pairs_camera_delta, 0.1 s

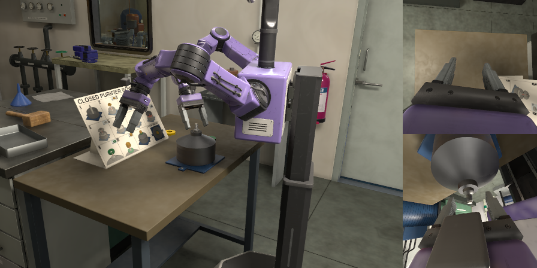R -19 -38 1467, 27 94 -18, 86 -16 48, 72. L -266 -26 1259, -38 92 -12, -77 -23 60, 62. Base. Camera 1471, 2 -94 -34

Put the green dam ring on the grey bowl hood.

R: position x=+4 y=-36 z=+3 rotation rx=-0.8 ry=-0.9 rz=-0.9 | L: position x=+0 y=+0 z=+0 | base forward=+0 left=+0 turn_left=+0.0
